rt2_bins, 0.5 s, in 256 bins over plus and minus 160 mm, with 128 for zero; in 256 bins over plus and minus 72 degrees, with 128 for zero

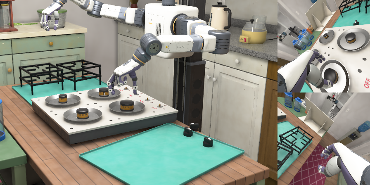R 589 -341 280, 1 4 -100, 100 10 1, 29, tips 15 25 124, 24 68 126, 6 68 125, -10 40 66, -21 39 60. L 579 457 133, 1 1 -100, -87 49 0, 74, tips 15 0 124, 23 -88 126, 6 -88 125, -10 -40 59, -21 -40 54. Base. Camera 1360 1857 628, -50 -82 -30, -86 52 1

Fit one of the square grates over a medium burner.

0 192 192 104 136 127 141 178 128 128 128 128 128 128 128 128 128 128 128 128 128 128 128 151 38 141 125 129 134 68 128 126 128 128 129 128 128 129 128 128 128 130 129 130 130 128 128 128
